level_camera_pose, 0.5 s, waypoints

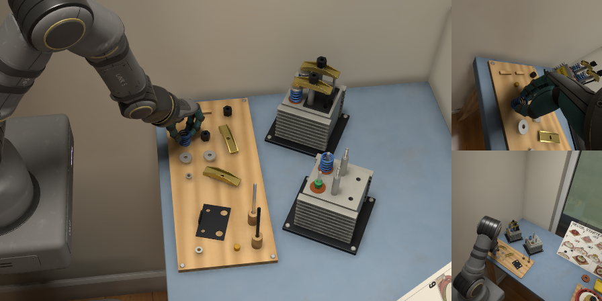R -81 1040 914, 0 100 0, 74 0 67, 17, tips 13 25 105, 20 55 106, 6 54 106. Base. Camera 1071, 0 77 64, 100 0 0
R480760478500600500574500567017t500500500i500500500m500500500 B500500500

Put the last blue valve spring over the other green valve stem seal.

R512739455500600500581500559002t500509498i500496499m500496499
